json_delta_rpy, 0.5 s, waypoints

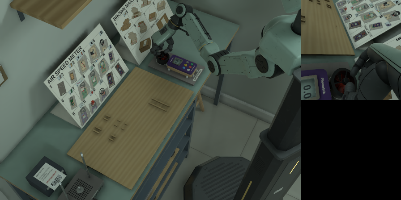R 685 104 835, -5 1 -100, 16 99 0, 8, tips 22 37 129, 24 75 130, 8 52 89, -13 49 79. Base. Camera -491 779 2288, 52 -27 -81, -47 -88 -1

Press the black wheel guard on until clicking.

{"arm": {"position": {"x": 1.4, "y": 1.9, "z": -0.1}, "grip": 0.08, "thumb": {"thumb_x": -0.1, "thumb_y": -1.9, "thumb_z": 0.0}, "index": {"index_x": -0.5, "index_y": 2.0, "index_z": 0.0}, "middle": {"middle_x": 0.3, "middle_y": 0.1, "middle_z": -0.9}, "ring": {"ring_x": 0.0, "ring_y": -0.2, "ring_z": -0.7}}}
